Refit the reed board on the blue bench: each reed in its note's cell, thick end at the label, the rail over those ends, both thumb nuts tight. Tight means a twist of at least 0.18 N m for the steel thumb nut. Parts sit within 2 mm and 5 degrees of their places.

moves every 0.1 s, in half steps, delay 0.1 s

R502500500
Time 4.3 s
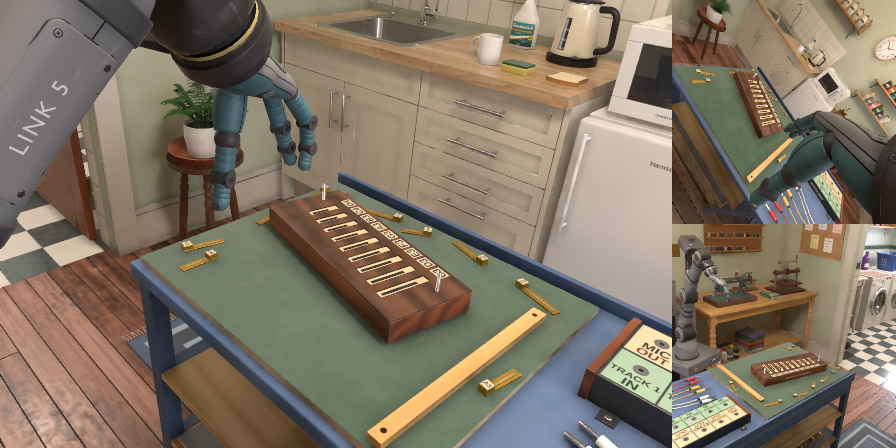C530 R489548355500600500552500586081t513490603i518589604m503590605e442564301

hold
Re493494493
Re485486486
Re480478480
Re476472477
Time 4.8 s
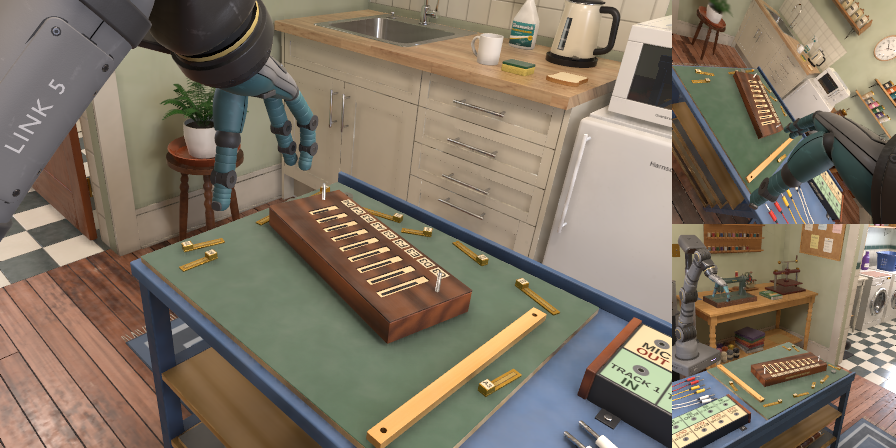C530 R489548355500600500552500586081t513490603i518589604m503590605e441563301

Re473468473
Re471464471
R502502500e469460469
Re469456467
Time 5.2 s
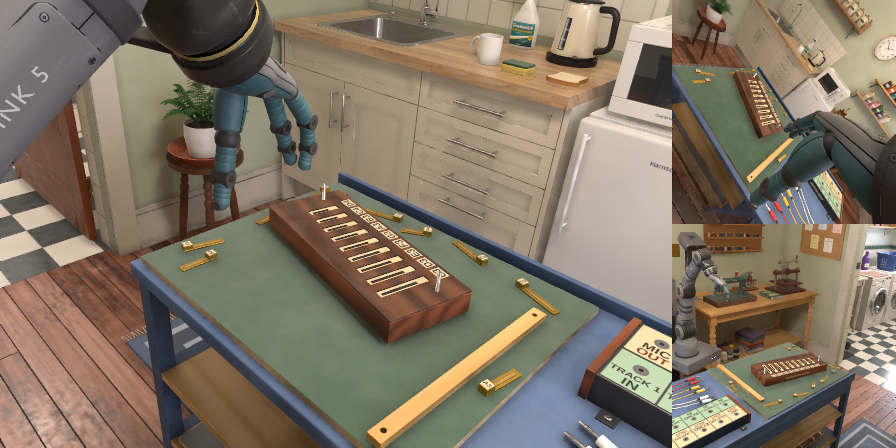C530 R489548355500600500552500586081t513490603i518589604m503590605e436557295

Re469452467
Re471450467
Re471448469
Re473446469
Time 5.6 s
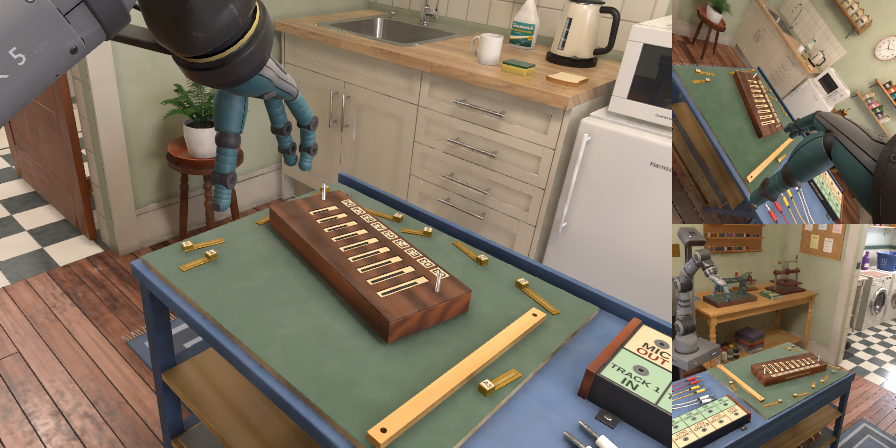C530 R489549355500600500552500586081t513490603i518589604m503590605e431549290

Re475446471
Re477446473
Re478448476
Re480448478
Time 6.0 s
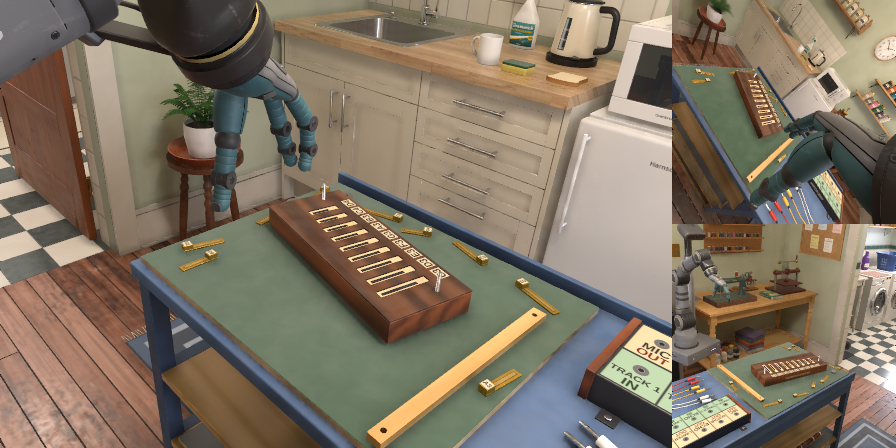C530 R489549355500600500552500586081t513490603i518589604m503590605e428542286

Re482448480
Re484448480
Re486448482
Re486448484
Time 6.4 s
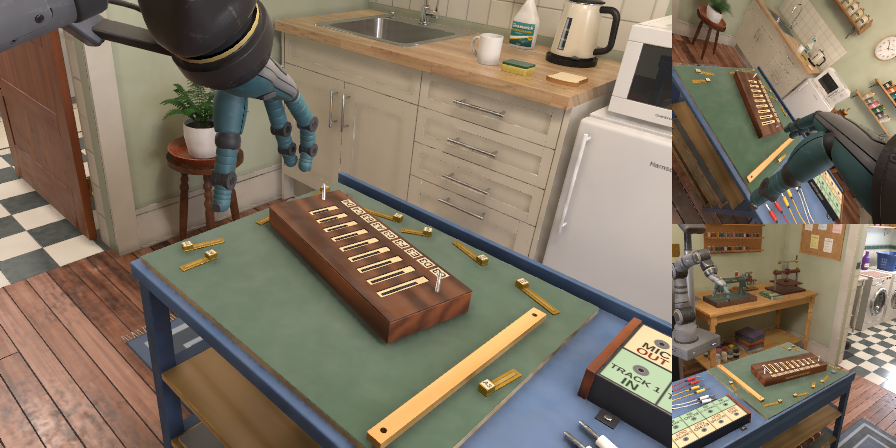C530 R489549355500600500552500586081t513490603i518589604m503590605e425531282

Re488448485
Re487448487
Re489448487
Re491448489
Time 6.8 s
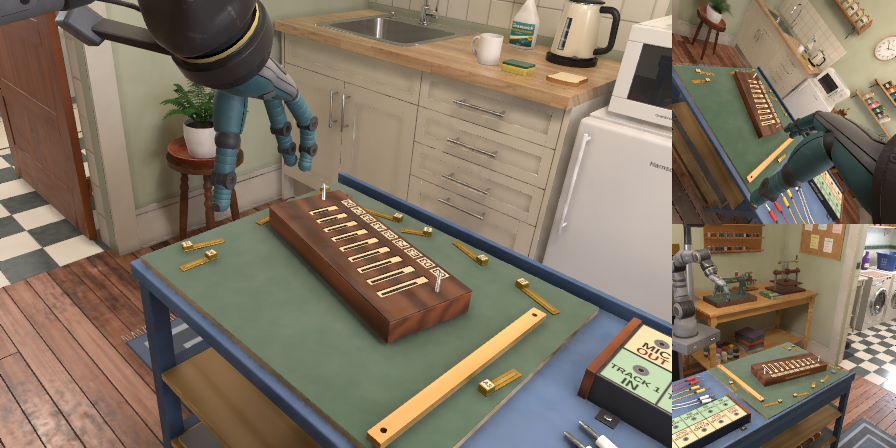C530 R489549355500600500552500586081t513490603i518589604m503590605e423523280

Re491448489
R500498500e493452491
Re495458493
Re496466496
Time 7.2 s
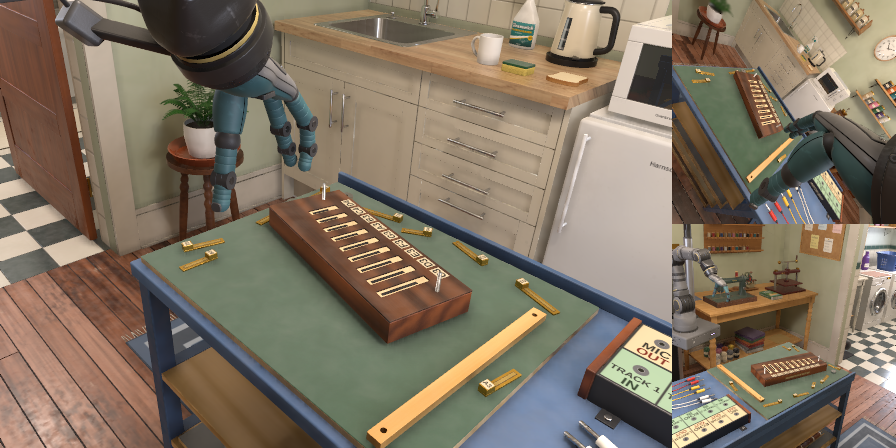C530 R489549355500600500552500586081t513490603i518589604m503590605e421515279

Re498474498
hold
Re500484500
R502498502
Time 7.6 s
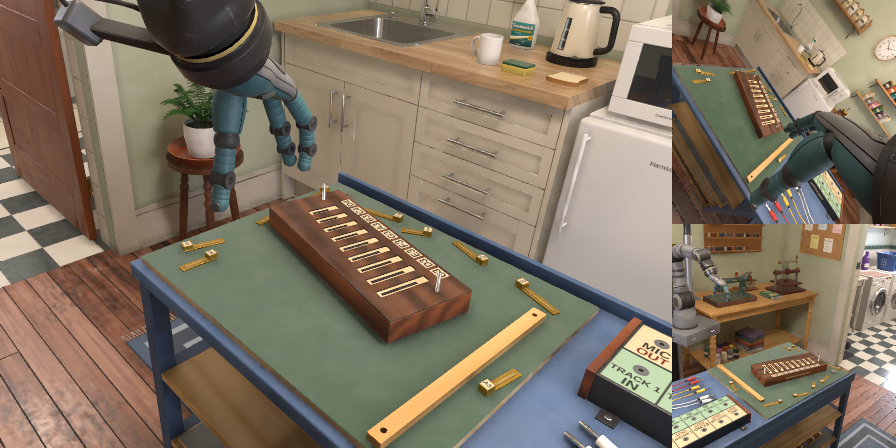C530 R489549355500600500552500586081t513490603i518589604m503590605e421511278

hold
hold
hold
B501501499
B507505496
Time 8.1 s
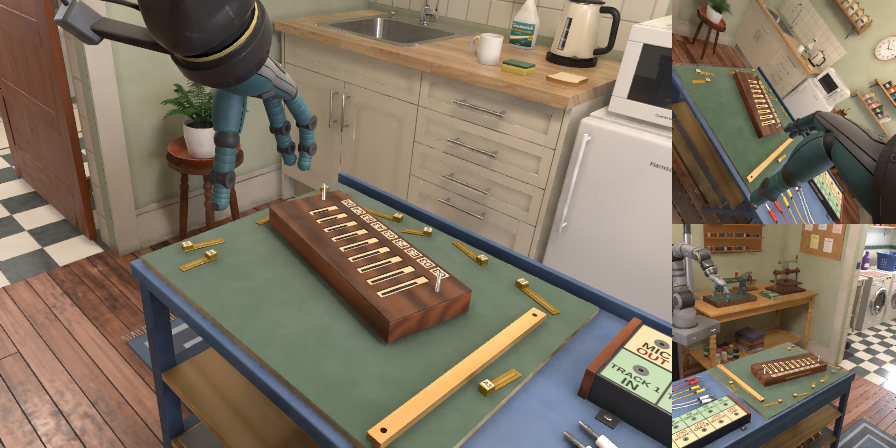C530 R489548355500600500552500586081t513490603i518589604m503590605e421510278

B516511490
B528518483
B538524477
B546530472
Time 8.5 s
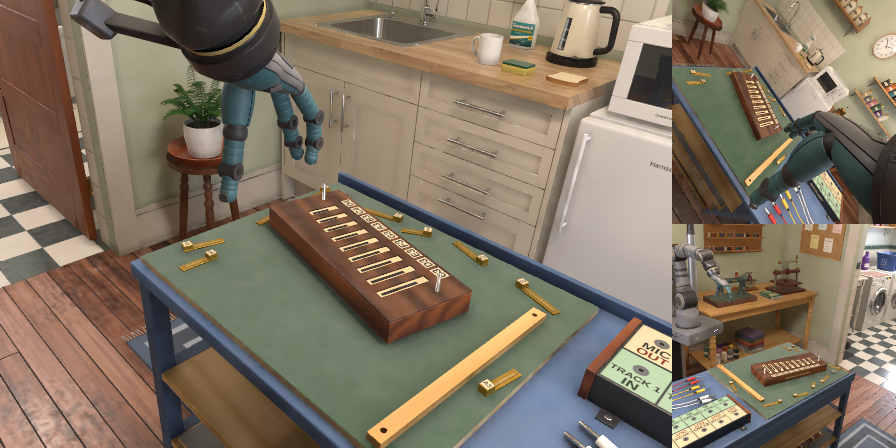C530 R491548362500600500555500584081t513490603i518589604m503590605e421510290

B551533468
B556536465
B558536464
B557536464
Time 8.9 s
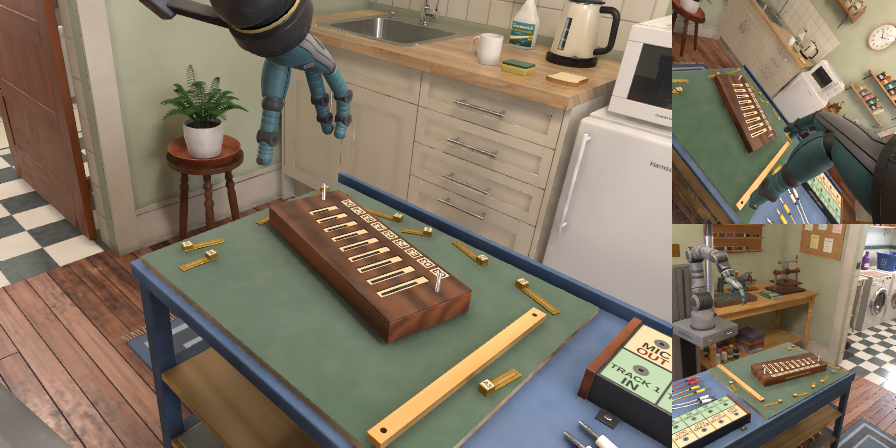C530 R498548381500600500562500578081t513490603i518589604m503590605e422510317

B554534466
B549532469
B542527474
B533522479
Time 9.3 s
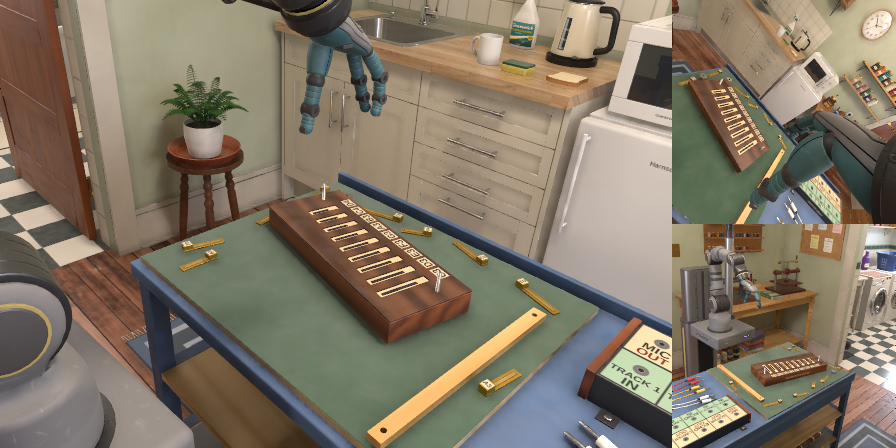C530 R508548399500600500569500572081t513490603i518589604m503590605e425510341

B523515486
B512508492
hold
hold
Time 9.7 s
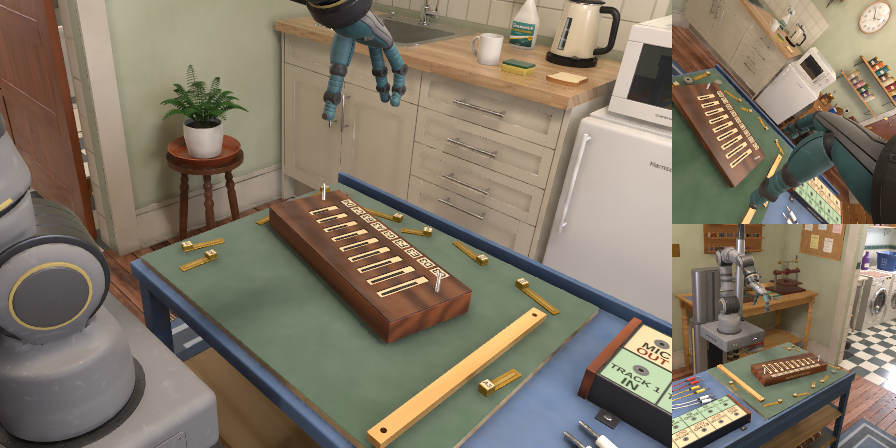C530 R512549406500600500572500570081t513490603i518589604m503590605e427510348

hold
hold
hold
Rm500499500
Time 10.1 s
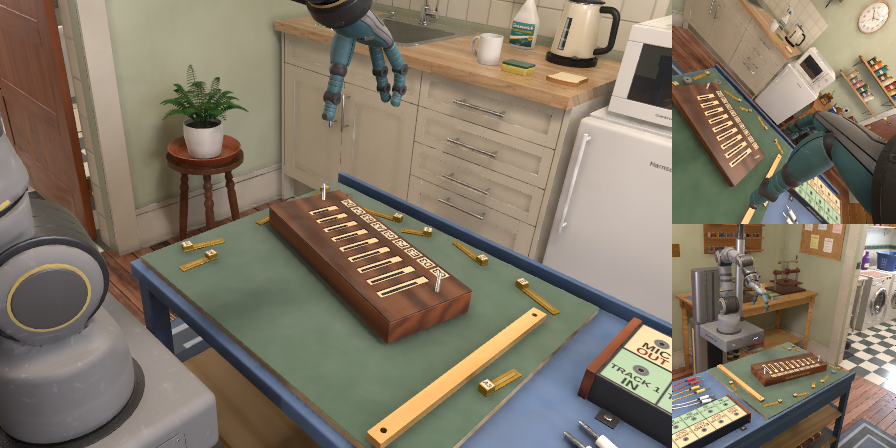C530 R511548405500600500572500570081t513490603i518589604m503590605e427510348

Ri498500500m500484499
Ri496500500m500463488
Ri496500500m501453468
Ri497500500m502464463
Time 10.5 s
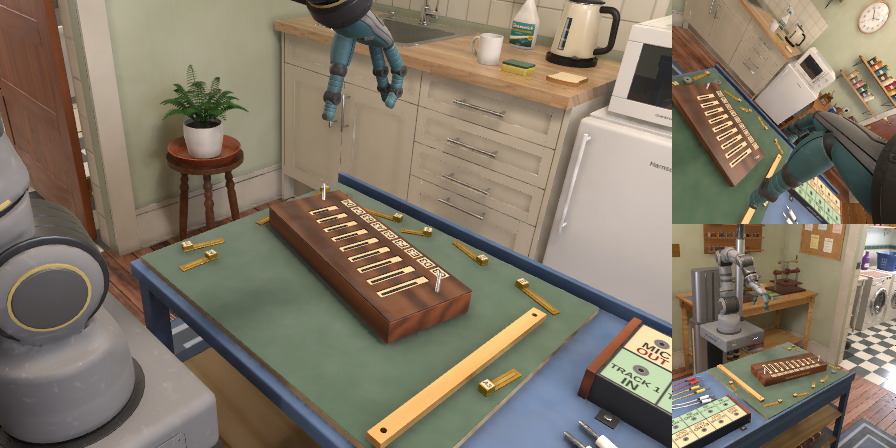C530 R511548405500600500572500570074t513490603i515589604m503562599e427510348

Rm501484473
Rm501496488
Rm500498494
Rm500500496
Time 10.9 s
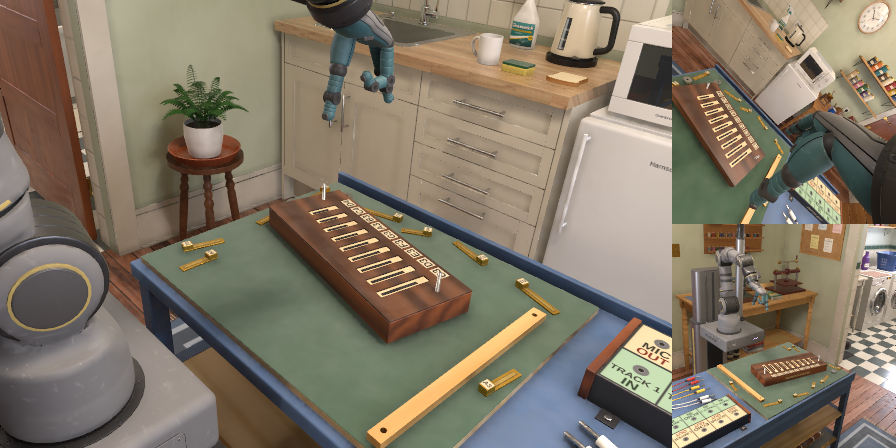C530 R511548405500600500572500570061t513490603i513589604m505537566e427510348

R504500500m500500497
R512500505500502500500
R529500511498504500500
R548500519498506500500
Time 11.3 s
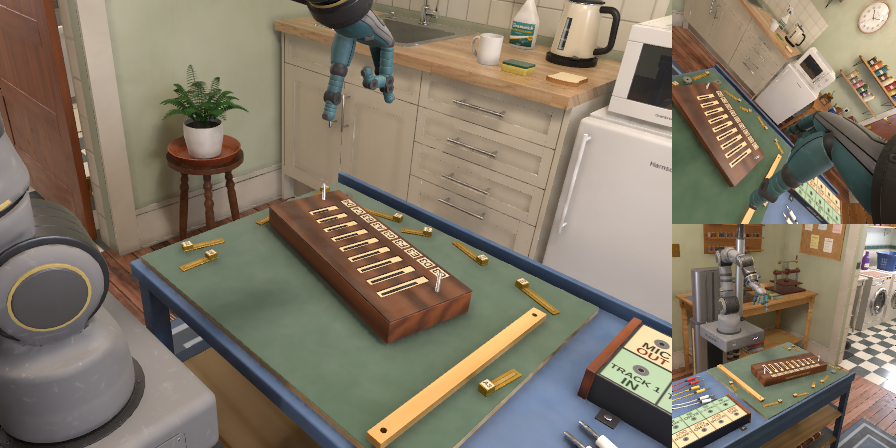C530 R512548406500600500572500569061t513489603i513589604m505537563e427510348

R569504529496510500500
R591510538496512498500
R608518546496514498500
R621530553498516498500
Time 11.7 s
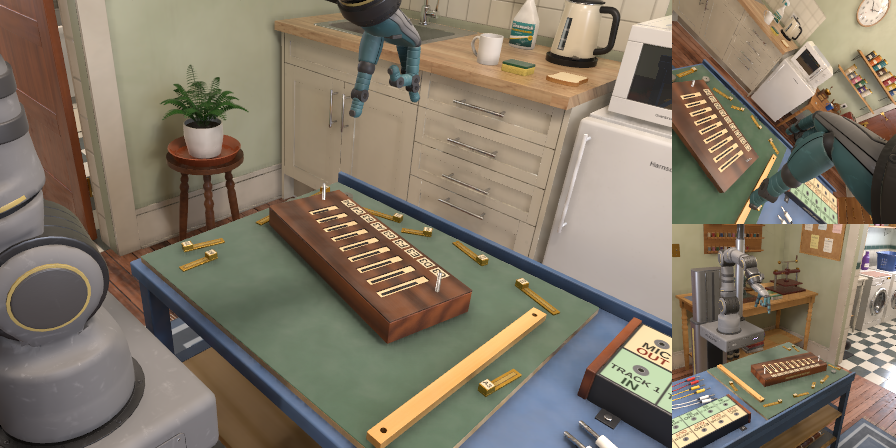C530 R521549409500600498575501566061t513489603i513589604m505537563e435509354

R631544556498516498500
R637558557498516498500
R639572555500516498500e622546567
R635586553502516498500e620558561
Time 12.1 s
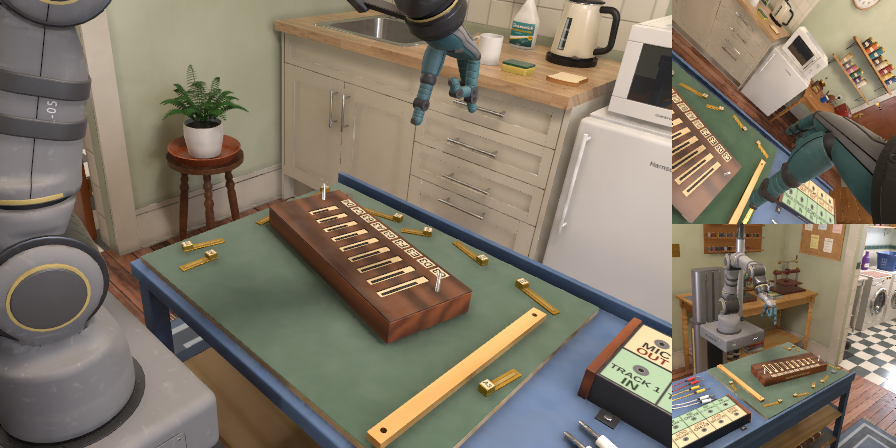C530 R541555418500600496581502559061t513489603i513589604m505537563e453511366

R628596548504516498500e615568552
R614600540504514498500e604574547
R601600533504514498500e591576538
R584594523504512498500
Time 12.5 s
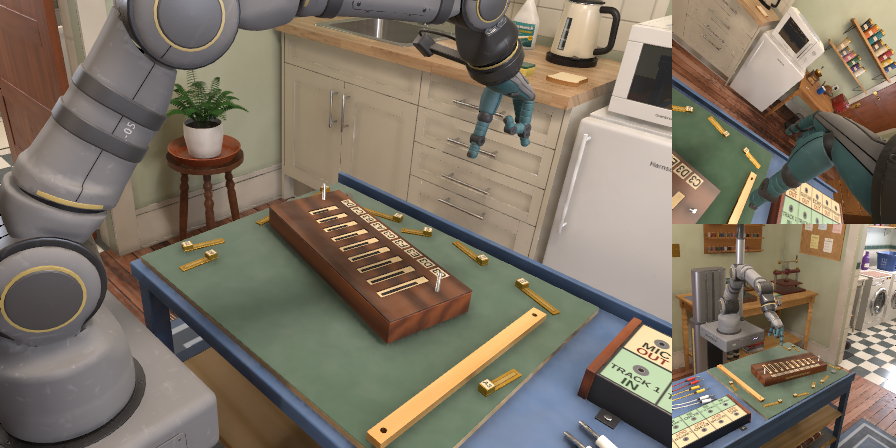C530 R562569427500600497585502552061t513489603i513589604m505537563e472521376

R569582515504512498500
R551566511504508498500
R534546506504506500500
R518526504
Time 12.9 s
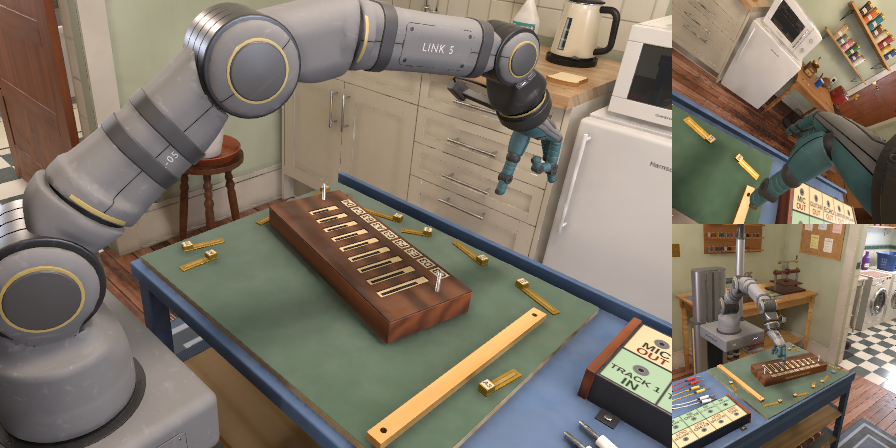C530 R575583430500600499589500546061t513489603i513589604m505537563e483533380

R508512501
hold
hold
hold
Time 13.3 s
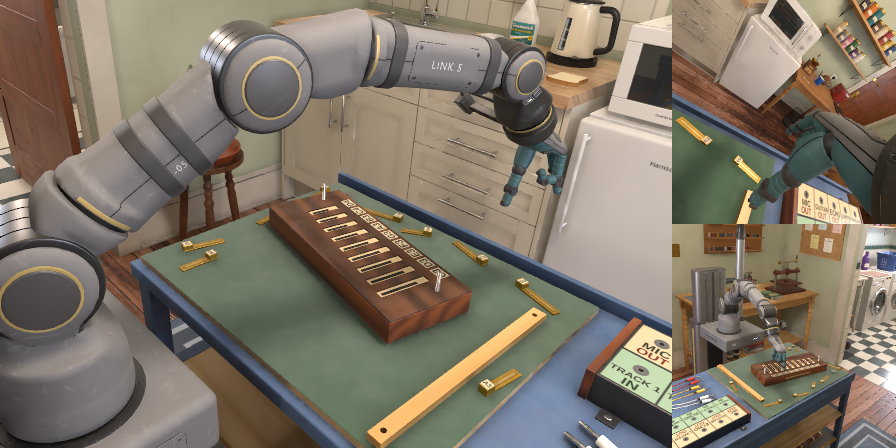C530 R577587431500600500589500545061t513489603i513589604m505537563e485535381

R502506500t500503501i500497501
R504516500t500509501i500492501
R508530503t500511501i500489501
R510542503t500512500i500487500
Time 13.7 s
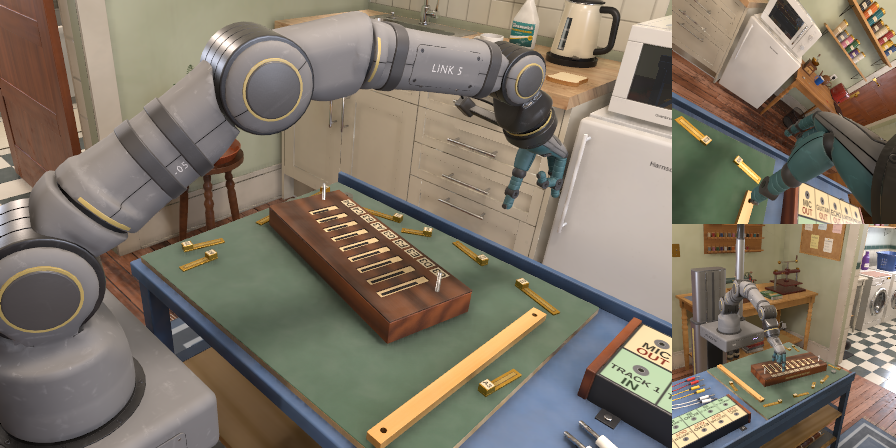C530 R577589431500600500589500545049t513497605i513581605m505537563e486536381

R512552505t500511500i500488500
R513558505t500512500i500487500
R513562505t500514500i500487500
R515562506500500498500t500512500i500488500
